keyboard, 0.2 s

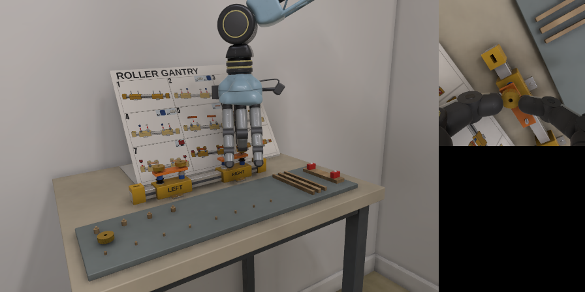R 44 202 737, 0 100 0, -3 0 -100, 17, tips 0 -23 158, 30 108 170, 0 18 160, -30 107 171. Camera 272, -1 26 97, 100 5 0

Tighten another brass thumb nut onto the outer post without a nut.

> e19 x15 thumb 0 1 0 index 0 -2 1 ring 0 -1 1
